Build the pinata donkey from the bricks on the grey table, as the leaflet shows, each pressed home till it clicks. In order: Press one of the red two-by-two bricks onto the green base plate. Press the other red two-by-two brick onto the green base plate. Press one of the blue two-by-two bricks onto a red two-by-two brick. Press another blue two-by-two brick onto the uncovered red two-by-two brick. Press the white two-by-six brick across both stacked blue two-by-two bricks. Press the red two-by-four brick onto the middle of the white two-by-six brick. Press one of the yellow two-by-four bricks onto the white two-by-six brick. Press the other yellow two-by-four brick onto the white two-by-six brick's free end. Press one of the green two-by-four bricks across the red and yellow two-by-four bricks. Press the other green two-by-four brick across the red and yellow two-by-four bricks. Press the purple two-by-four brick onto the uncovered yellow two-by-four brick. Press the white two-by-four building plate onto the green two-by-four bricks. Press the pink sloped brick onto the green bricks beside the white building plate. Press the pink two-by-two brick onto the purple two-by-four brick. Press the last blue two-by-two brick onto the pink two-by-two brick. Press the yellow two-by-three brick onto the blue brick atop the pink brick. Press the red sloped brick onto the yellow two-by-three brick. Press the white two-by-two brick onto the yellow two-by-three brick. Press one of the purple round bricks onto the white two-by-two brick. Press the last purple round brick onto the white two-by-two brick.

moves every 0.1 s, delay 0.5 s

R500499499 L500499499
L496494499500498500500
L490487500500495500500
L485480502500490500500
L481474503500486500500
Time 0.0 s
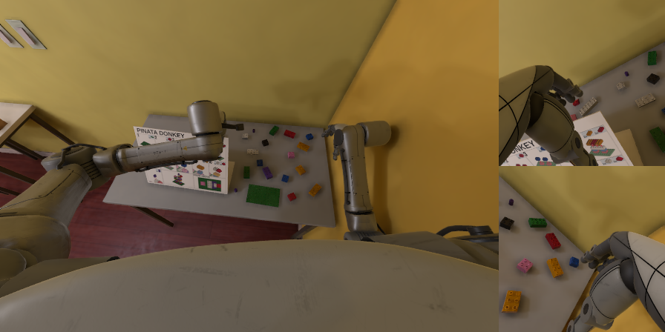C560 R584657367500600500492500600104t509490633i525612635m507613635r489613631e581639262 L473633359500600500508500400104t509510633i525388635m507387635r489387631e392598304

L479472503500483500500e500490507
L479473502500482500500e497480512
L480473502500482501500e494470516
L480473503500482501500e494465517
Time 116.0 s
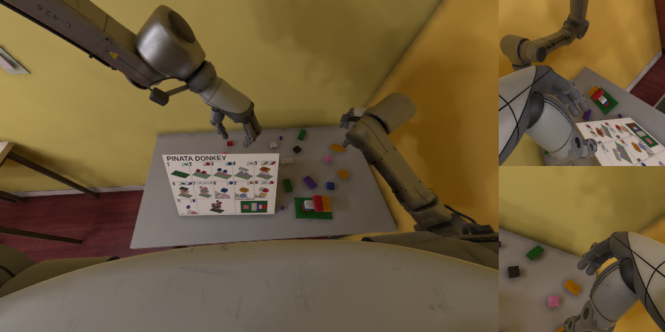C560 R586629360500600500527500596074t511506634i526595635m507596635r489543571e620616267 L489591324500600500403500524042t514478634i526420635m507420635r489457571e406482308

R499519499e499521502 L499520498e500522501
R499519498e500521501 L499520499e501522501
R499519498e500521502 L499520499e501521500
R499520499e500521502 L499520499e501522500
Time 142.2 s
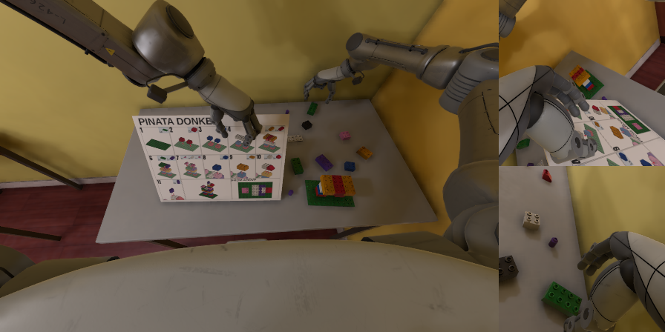C560 R573635415500600500410500543073t511506634i526596636m507595635r489543571e610554327 L489589324500600500403500524042t514478634i526420635m507420635r489457571e406482306

Re490526498
hold
hold
R499498499
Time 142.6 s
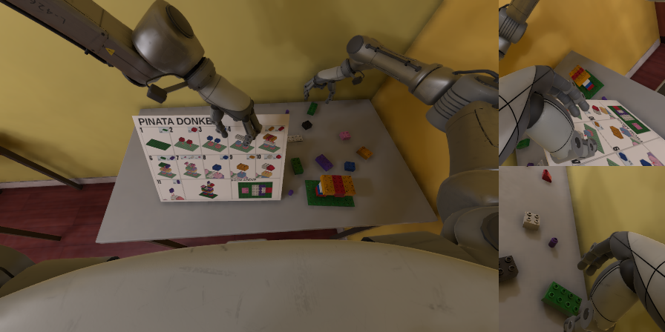C560 R573635415500600500410500543073t511506634i526596636m507595635r489543571e612565323 L489589324500600500403500524042t514478634i526420635m507420635r489457571e406482306

hold
hold
R499500499t501504500i500497500m500496500
R498502499t501508500i500493500m500493500
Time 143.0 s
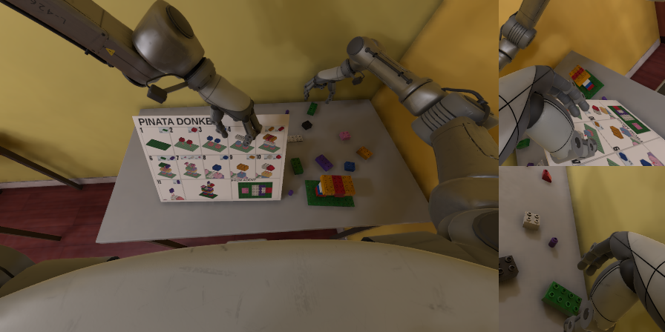C560 R573635415500600500410500543073t511506634i526596636m507595635r489543571e611574321 L489589324500600500403500524042t514478634i526420635m507420635r489457571e406482306

R498504499t502511500i500490500m500490500
R498505499t502511500i500489500m500489500
R499507499t502511500i500489500m500489500
R499508499t500503500i500498500m500499500
R499508499t501515498i499493499m500494499r500500498
R498509499t500498500i500497500m500498500r500501500
R499510499t500501501r500500501
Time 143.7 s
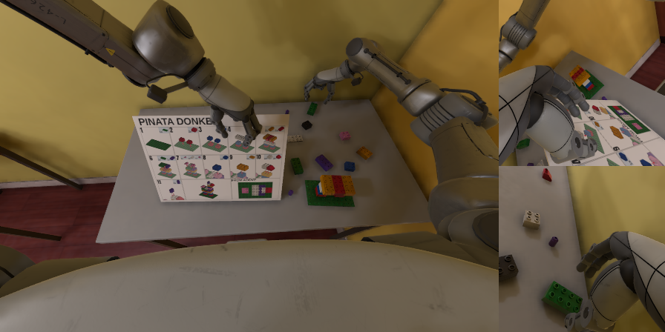C560 R573637415500600500410500543060t512513634i526589636m507589635r489543571e610575322 L489589324500600500403500524042t514478634i526420635m507420635r489457571e406482306

R499510498t500506499i500496499m500496499r500500501
R499508498t502522495i499490498m499491498r500500497
R499507499t500502500i500499500m500499500r500500499
R499505499t498491502i500504501m500504502r500500501
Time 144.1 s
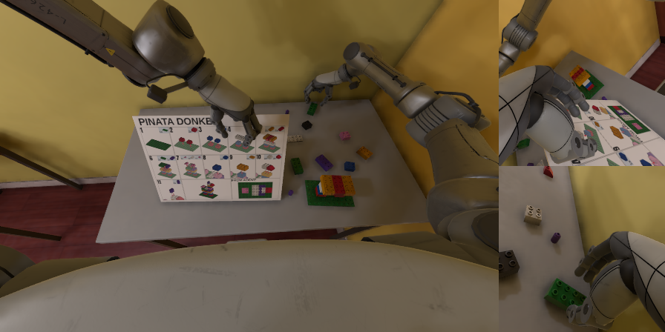C560 R572640416500600500410500543042t514523634i525581635m507581635r489543571e609577322 L489589324500600500403500524042t514478634i526420635m507420635r489457571e406482306

R499506498t497485503i501507501
Rt497486503m500503501
Rt498490501i500501500
R499503500500500500500t499495500
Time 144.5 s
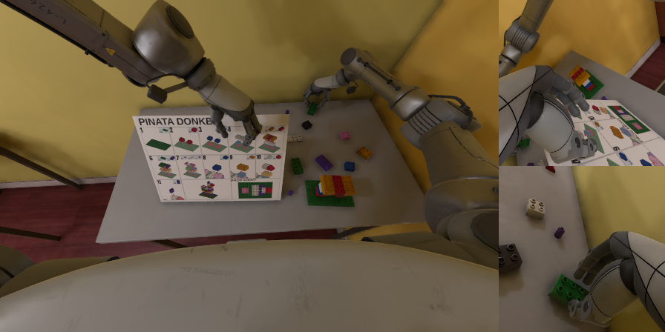C560 R572645416500600500410500543025t516532632i525573634m507574634r489544571e607579322 L489589324500600500403500524042t514478634i526420635m507420635r489457571e406482306

R499499499t500501499
R499495498t501504500
R499490498t501505500
R499484498
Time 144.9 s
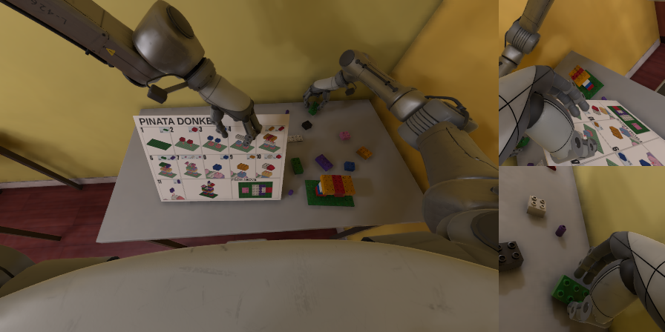C560 R572647416500600500410500543039t514523634i526578635m507578636r489544572e606580323 L489589324500600500403500524042t514478634i526420635m507420635r489457571e406482307

R499478499
R500475499
R499477498
R499482498
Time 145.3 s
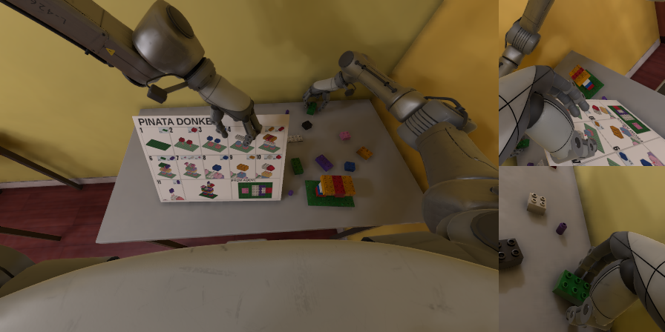C560 R572647416500600500410500543042t514520634i525578635m507578636r489544572e606580322 L489589324500600500403500524042t514478634i526420635m507420635r489457571e406482306

R499489499
hold
hold
hold
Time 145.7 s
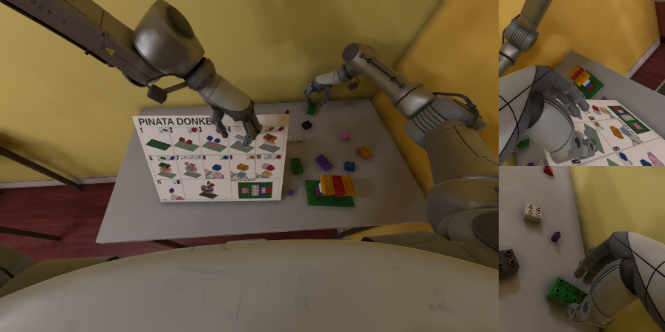C560 R572640416500600500410500543039t514523634i525578635m507578636r489544572e609577322 L489589324500600500403500524042t514478634i526420635m507420635r489457571e406482306

R498499491
R498500483
R498502475500499500500
R497503474500498500500
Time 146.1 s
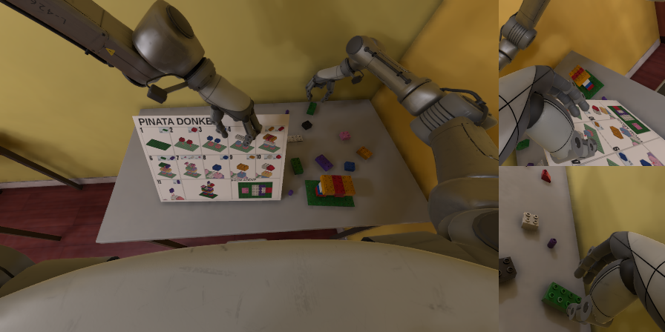C560 R572635416500600500410500543039t514523634i525578635m507578636r489544572e610575322 L489589324500600500403500524042t514478634i526420635m507420635r489457571e406482306

R498501494500497500500
R499497518
R499496526500498500500
R499497520500499500500
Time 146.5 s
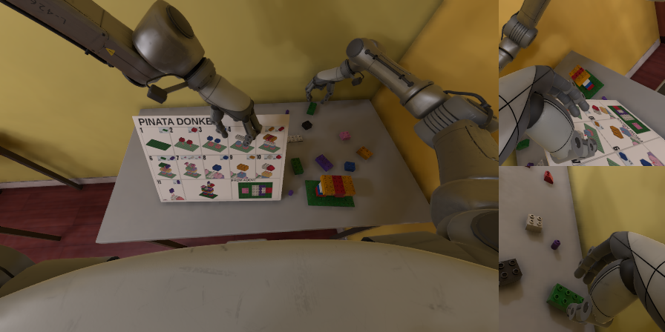C560 R572635412500600500410500543039t514523634i525578635m507578636r489544572e613575319 L489589324500600500403500524042t514478634i526420635m507420635r489457571e406482306

R500498509
hold
hold
hold
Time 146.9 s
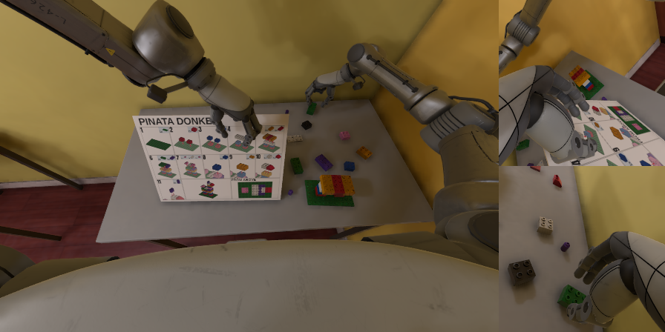C560 R571636411500600500409500540039t514523634i525578635m507578636r489544572e613576319 L489589324500600500403500524042t514478634i526420635m507420635r489457571e406482307

R499502499
R499506500
R499511499
R499514499
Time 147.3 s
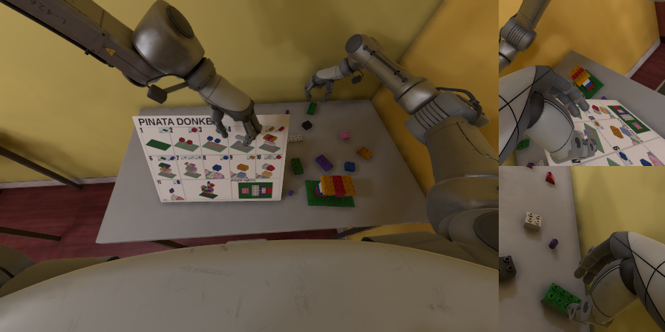C560 R572635416500600500408500540039t514523634i525578635m507578636r489544572e608575323 L489589324500600500403500524042t514478634i526420635m507420635r489457571e406482306

R499517499e490504505
R499517499
R499514498
R499510498
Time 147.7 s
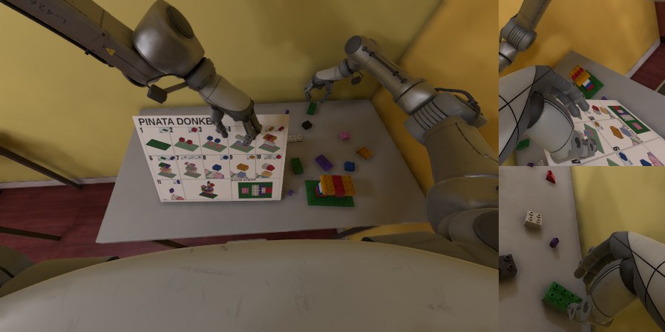C560 R572637416500600500408500540039t514523634i525578635m507578636r489544572e607576323 L489589324500600500403500524042t514478634i526420635m507420635r489457571e406482306

R500504499
hold
hold
R498498498t500502500i500499500m500498500
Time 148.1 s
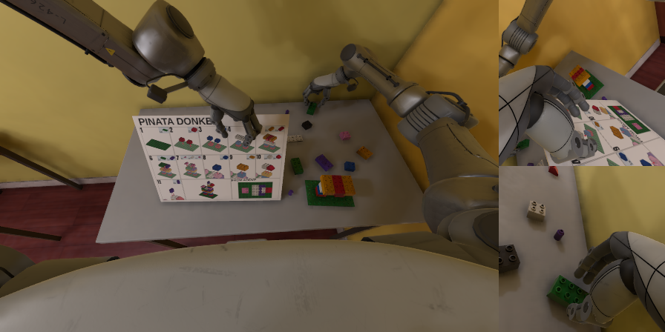C560 R572644416500600500408500540039t514523634i525578635m507578636r489544572e605578324 L489589324500600500403500524042t514478634i526420635m507420635r489457571e406482306

R498499499t501505500i500495500m500494500
R498500499t501505500i500492500
Rt501505500i500496500m500494500
R499499498t500501500i500495500m500494500
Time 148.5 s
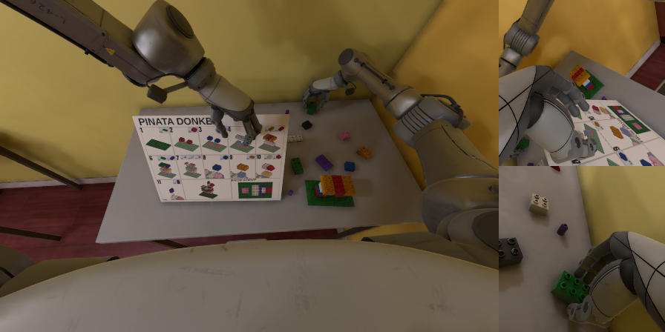C560 R572647416500600500408500540039t514523634i525578635m507578636r489544572e604579324 L489589324500600500403500524042t514478634i526420635m507420635r489457571e406482306

Rt501515496i499495498m500493497r500500498
Rt503529490i498488496m499488494r500500497
Rt505541483i498483494m499483491r500500497
R499497499t504538484r500500497 L499498499
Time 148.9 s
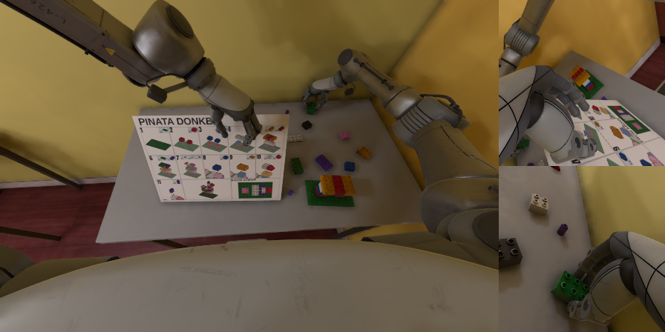C560 R571648416500600500408500540030t515527635i525573635m507573636r489544572e603580324 L489589324500600500403500524042t514478634i526420635m507420635r489457571e406482306

R499488499t504537484i498481494m499481492r500500497 L500490499500502500500
R497478497t504537485r500500497 L502481500500505499500
R489473488t504537485r500500497 L504470500500509499500
R479473478t504537485r500501497 L505462500500513500500e509485490
R469477470500499500500t504537485r500501497 L506458500500515500500e506490493
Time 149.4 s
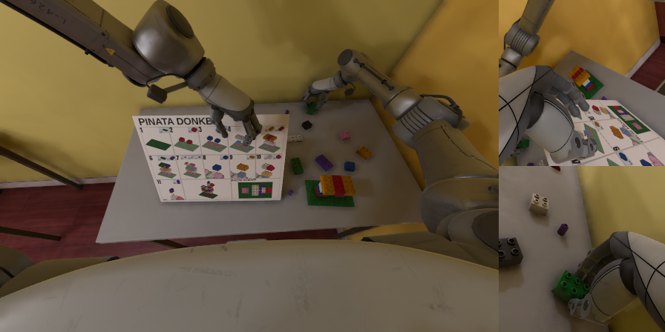C560 R571648416500600500408500540026t515530634i525572635m507572635r489544569e603580324 L489589324500600500403500524042t514478634i526420635m507420635r489457571e406482306

R463483466500498500500t504537485r500501497 L505459501500514500500e502496497
R458488466499495501500t504537485 L503467502500510501500e502498499
R457489467499492501500t503536485r500501498 L502476501499507501500e504498499
R456489469499489500500t503536485 L501487500e504499500
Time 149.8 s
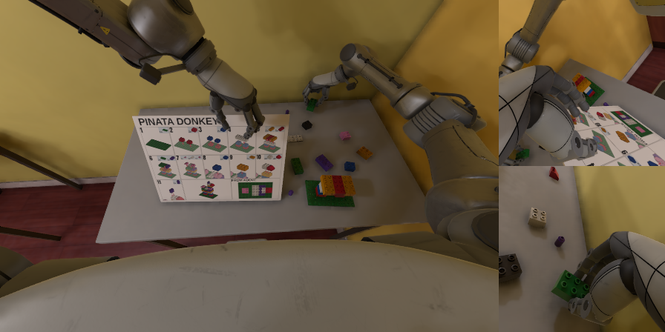C560 R568639413500600500408500540026t515530634i525572635m506572635r489544565e608577322 L491580324501600500406501533042t514478634i526420635m507420635r489457571e408478303

R456489469499486500500t503536485r500502499 Le502500502
R454489471500485501500t503537485
R453488473500485501500t503537485
R453488475499484500500t503536485
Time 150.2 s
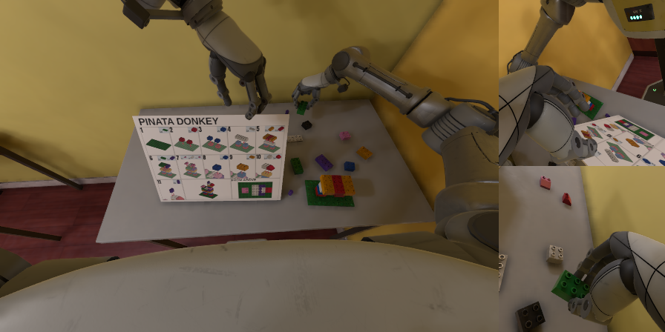C560 R553633400500600500406500535026t515530634i525572635m506572635r489545562e616577316 L493565325500600501413500549042t514478634i526420635m507420635r489457571e408474300

R452488476499484500500t503536485
R452487478500484500500t503536485
R451487479500485500500t503536485e470495521
R451486482499486501500t503536485e466494522
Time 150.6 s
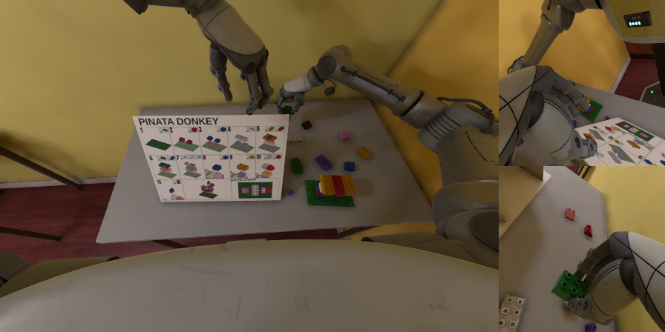C560 R534629388500600501401500516026t515530634i525572635m506571635r489547560e614577317 L493563325500600500414500551042t514478634i526420635m507420635r489457571e409473300

R451485484499487501500t503536485e463497520
R450484487500488500500t502536485
R449484489500490500500t502536485
R449483492500494501500t502536485
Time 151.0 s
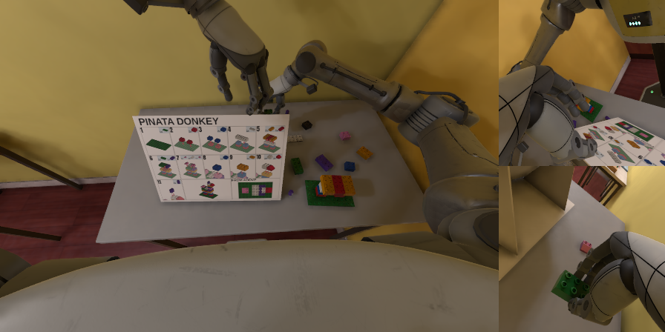C560 R514624378501600501400501493026t515530634i525572635m506571635r489547560e605577324 L493563325500600500414500551042t514478634i526420635m507420635r489457571e410473299

R450482495t502536485
R452482498t502536485
R456482501t502536485m500482492
R465485503t502536485
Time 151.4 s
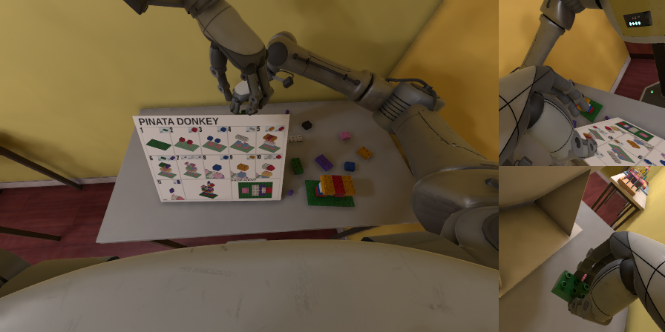C560 R493618372501600500403501474026t515530634i525572635m506571635r489547560e591575332 L493563325500600500414500551042t514478634i526420635m507420635r489457571e410473299

R475489504t502536485
R488494502t502536485
R497497500t502536485
Rt502536485
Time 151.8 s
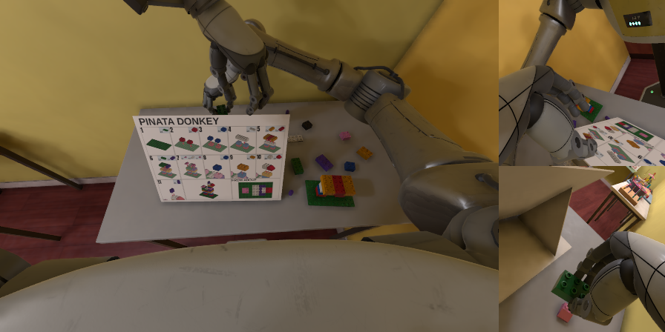C560 R472611370500600499404500471026t515530634i525572635m506571635r489547560e573572338 L493563325500600500414500551042t514478634i526420635m507420635r489457571e410473299

Rt502536485
Rt501536485
Rt501536485
R501499499t501536485 L501499499
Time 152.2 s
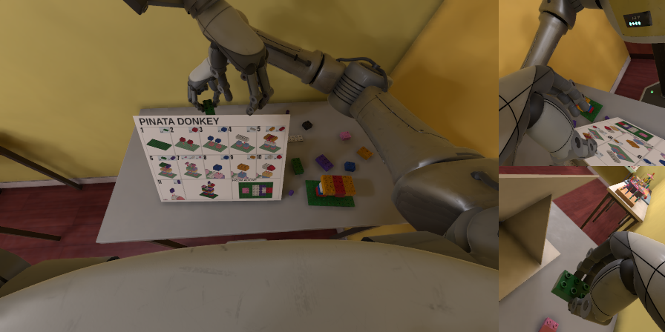C560 R463607372500600499404500471026t515530634i525572635m507572635r489547560e562569341 L494563325500600500414500551042t514478634i526420635m507420635r489457571e410473299

R502499500t501536485
Rt501536485
Rt501536485 L501499499
Rt501536485
Rt501536485
R500498499t501536485 L500497499
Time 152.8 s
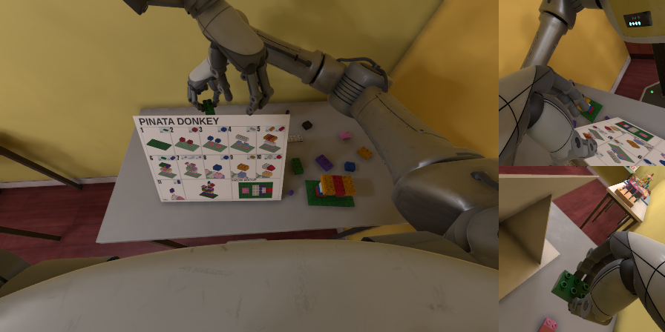C560 R463607372500600500404500471026t515530634i525572635m507572635r489547560e562569341 L494563325500600500414500551042t514478634i526420635m507420635r489457571e410473299

R500492499t501536485e498489501 L500492499e500494502
R500483498t501536485e499481501 L501484499e501486503
R501476498t501536485e498477501 L501477498e501480502
R501473498t501536485e498477501 L501473498e500479500
R501474499t501536485e497478501 L500475499e500480501
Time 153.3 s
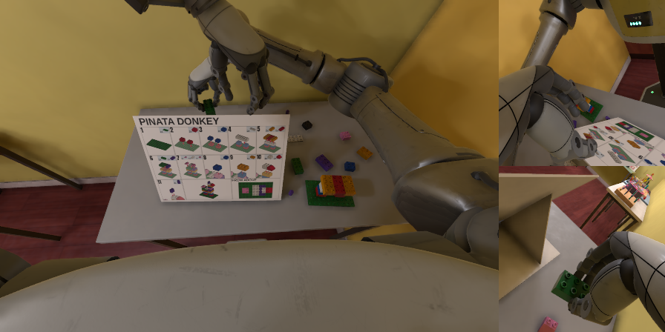C560 R463607372500600500404500471026t515530634i525572635m507572635r489547560e562569341 L494562325500600500414500551042t514478634i526420635m507420635r489457571e410473299

R501477499t501536485e497479500 L500478499e501481502
R500479499t501536485e497479500 L500479499e501481502
R500480499t501536486e497480500 L501480499e501482503
R501479499t501536486e497480500 L501479499e500482503
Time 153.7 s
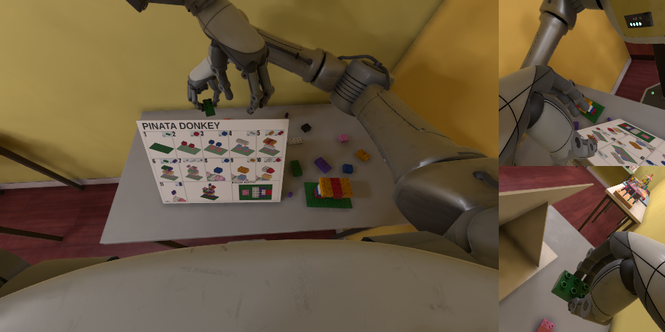C560 R463606372500600500404500471026t515530634i525572635m507572635r489547560e562567341 L494562325500600500414500551042t514478634i526420635m507420635r489457571e410473299

R501479499t501536486e497480500 L500479499e500481503
R501483499t501536486e497481499 L500483498e501482504
R500491498t501535486i498482494m499482493e497489499 L501491498e501489505
Rt500535486 Le501498504
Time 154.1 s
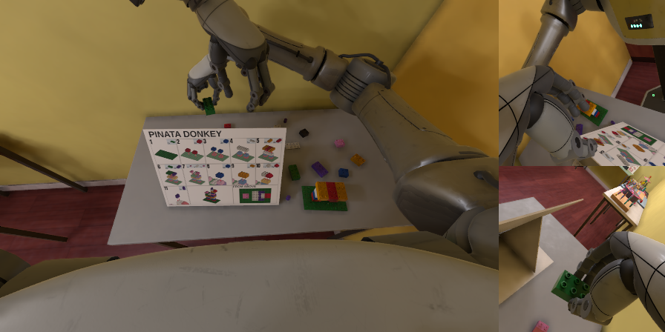C560 R463605372500600500404500471026t515530634i525572635m507572635r489547560e562567341 L494560325500600500414500551042t514478634i526420635m507420635r489457571e410472298

Rt500535486m499483493
Rt500535486
Rt500535486
Rt500534486 L500499498
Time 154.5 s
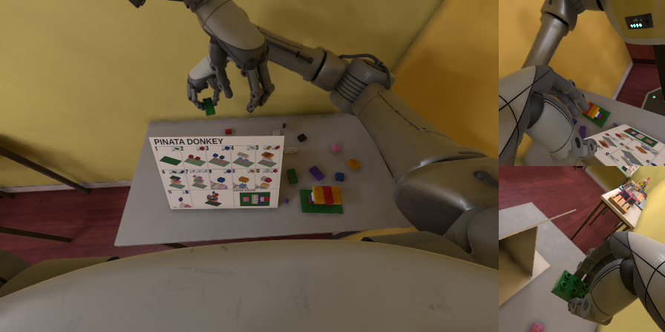C560 R463606372500600500404500471026t515530634i525571635m507571635r489547560e562567341 L494561325500600500414500551042t514478634i526420635m507420635r489457571e410472299

Rt500534486 B500500495
Rt500534486 B500500486
Rt500534486 B500501474
Rt500534486 B500501463
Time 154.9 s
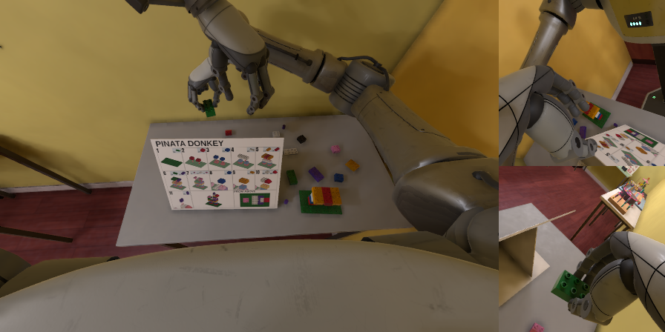C560 R463607372500600500404500471026t515530634i526571635m507572635r489547560e562568341 L494562325500600500414500551042t514478634i526420635m507420635r489457571e410473299

Rt500535486 B500501451
Rt500535486 B500500441
Rt500535486 B500501434
Rt500534486 B500501429
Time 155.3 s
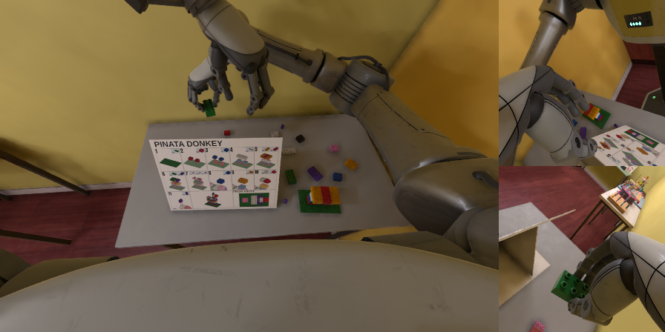C560 R463607372500600500404500471026t515530634i526571635m507572635r489547560e563568341 L494562325500600500414500551042t514478634i526420635m507420635r489457571e410473299

Rt500534486 B500501424
Rt500534486 B499501422
Rt500535486 B499501421
Rt500535486 B500501424
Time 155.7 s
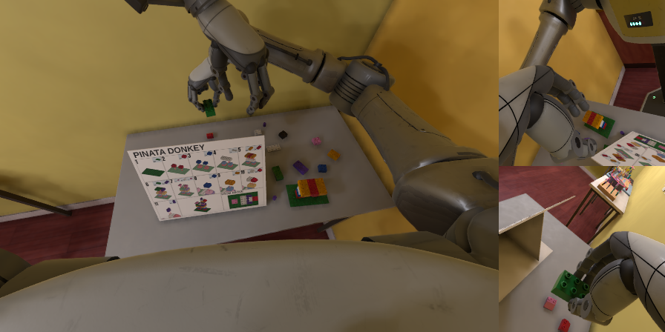C560 R463607372500600500404500471026t515530634i526571635m507572635r489547560e563568341 L494562325500600500414500551042t514478634i526420635m507420635r489457571e410473299

Rt500535486 B500501428
Rt500534486 B500501434
R500499499t500534486 B500501443
Rt500534486 B500501452
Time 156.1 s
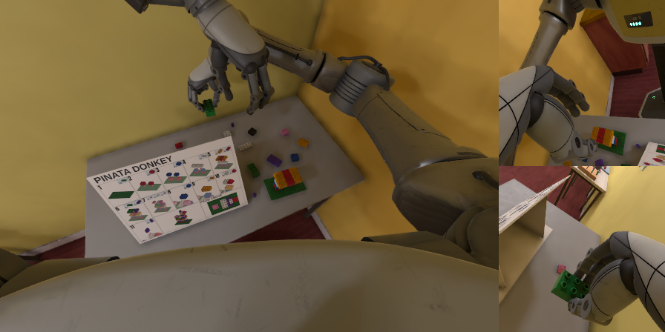C560 R463607372500600500404500471026t515530634i526571635m507572635r489547560e563568340 L494562325500600500414500551042t514478634i526420635m507420635r489457571e410473299

Rt500535486 B500500463
R499499498500500499500t500535486 B500500475
Rt500535486 B500500488
R499499499t500534486
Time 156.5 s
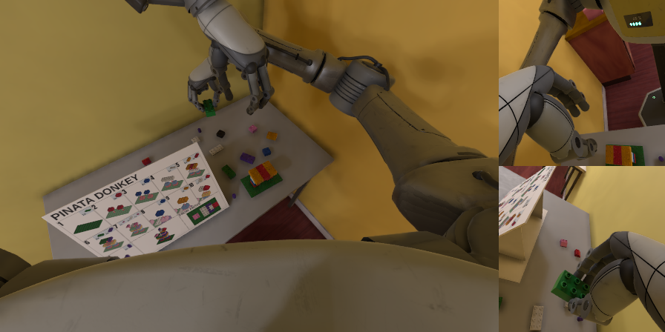C560 R463607372500600500404499471026t515530634i526571635m507572635r489547560e562568340 L494562325500600500414500551042t514478634i526420635m507420635r489457571e410473299

Rt500534486
Rt500534486
Rt500535486
Rt500535486
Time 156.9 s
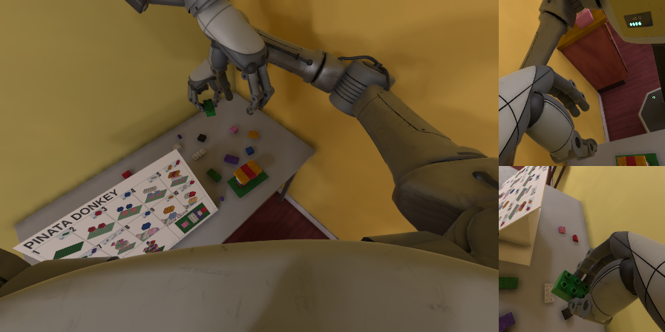C560 R463607372500600500404500471026t515530634i526571635m507572635r489547560e562568341 L494562325500600500414500551042t514478634i526420635m507420635r489457571e410473299

Rt500535486
Rt500534486
Rt500534486
Rt500534486
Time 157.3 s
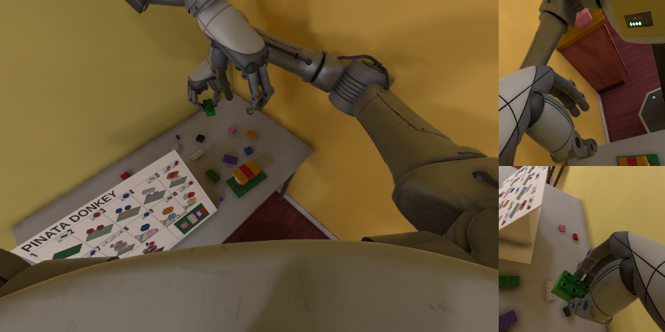C560 R463607372500600500404500471026t515530634i526571635m507572635r489547560e562567341 L494562325500600500414500551042t514478634i526420635m507420635r489457571e410473299

Rt500535486
R501501497500501500500t500535486
R503508493500504500500t500535486
R505516488500508500500t500534486
R509522484500512500500t499534486
R512525481500515500500t499534486
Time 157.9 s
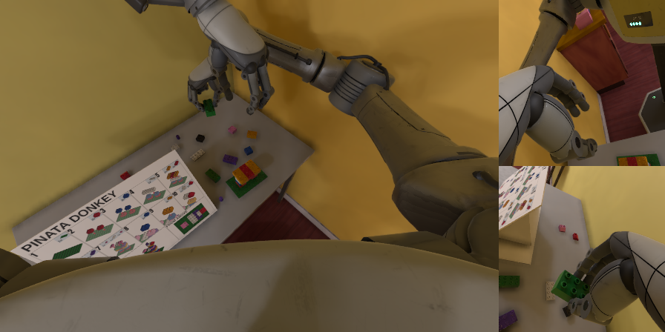C560 R463607372500600500404500471026t515530634i526571635m507572635r489547560e562567341 L494562325500600500414500551042t514478634i526420635m507420635r489457571e410473299

R514525481500517501500t500535486
R514523481500518501500t499535486
R515520482500518500500t499535486
R515519482500518500500t499534486
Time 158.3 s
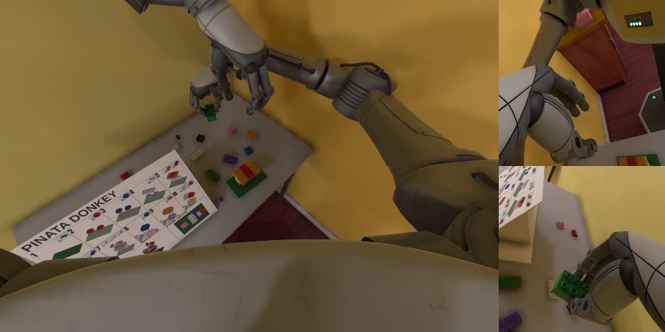C560 R465612369501600499402500479026t515530634i526571635m507572635r489547560e565570340 L494562325500600500414500551042t514478634i526420635m507420635r489457571e410473299

R516518483500518500500t499534486
R517517483500518500500t499534486
R517516484500518500500t499535486
R517516484500518499500t499535486m499482492
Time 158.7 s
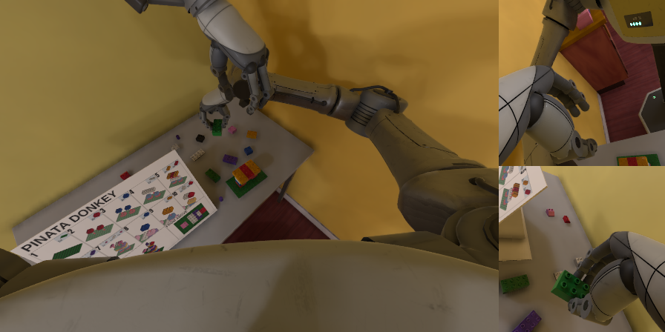C560 R470622362500600499400500504026t515530634i526571635m507572635r489547560e576581335 L494562325500600500414500551042t514478634i526420635m507420635r489457571e410473299

R518516484501518499500t499534486
R520516484501518500500t499534486
R521516484500518500500t499534486
R522518484500517499500t499535486
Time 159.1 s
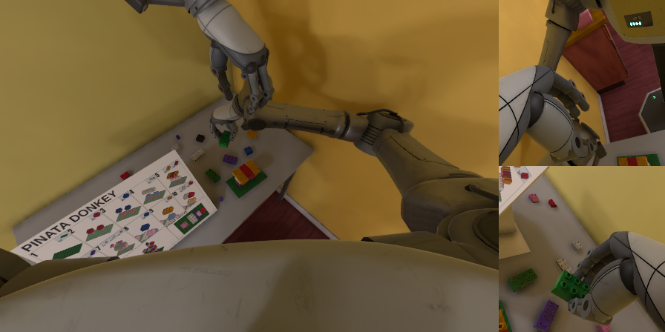C560 R477630355499600499405499531026t515530634i526571635m507572635r489547560e585591327 L494562326500600500414500551042t514478634i526420635m507420635r489457571e410473299

R522520484500517499500t499535486
R521521485500516499500t499535486
R516520489500512499500t499535486
R509517493500508499500t499535486
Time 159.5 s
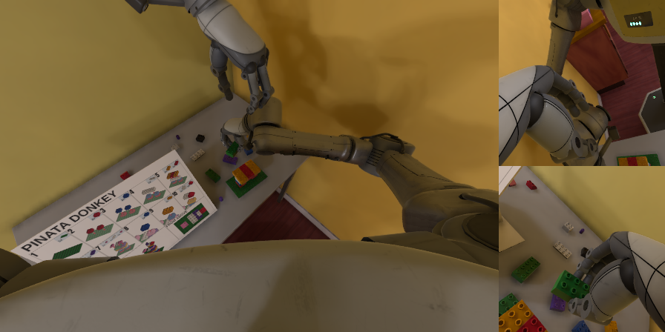C560 R485637349499600500417499555026t515530634i526571635m507571635r489547560e591603317 L494562326500600500414500551042t514478634i526420635m507420635r489457571e410473300

R503509497500504500500t499534486
Rt499534486
R500499499t499535486
R500499499500500499500t499535486
